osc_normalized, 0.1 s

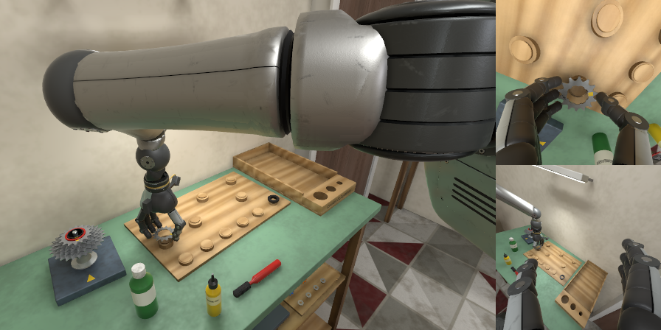R 513 -112 537, 51 81 -28, 85 -43 31, 126, tips 0 -75 145, 23 74 147, 0 74 147, -23 74 147. L 520 475 56, 0 1 -100, -61 -79 0, 57, tips 0 37 145, 23 -33 146, 0 -38 147, -23 -33 146. Base. Camera -116 427 603, 84 -24 -49, -27 -96 2

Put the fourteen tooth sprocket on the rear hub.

[0.000, 0.000, 0.000, 0.000, 0.000, 0.000, -1.00, 0.000, 0.000, 0.000, 0.000, 0.000, 0.000, 0.000, 0.000, 0.000, 0.000, 0.000, 0.000, -0.001, 0.004, 0.043, -0.003, -0.005, -0.042, 0.33, 0.000, 0.000, 0.000, 0.000, 0.000, 0.000, 0.000, 0.000, 0.000, 0.000, 0.000, 0.000, 0.000, 0.000, 0.000]
